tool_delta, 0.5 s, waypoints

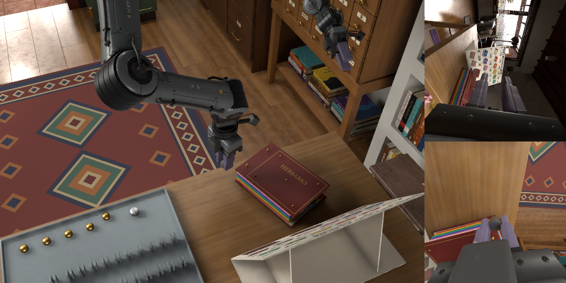R 19 970 818, 0 100 0, -59 0 81, 24. L 407 855 1124, 9 8 -99, -9 -99 -9, 29. Base. Camera 1081, -1 73 68, 100 2 0

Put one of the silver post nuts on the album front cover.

R452490495500500408476 L500500500499500500500 B500500500
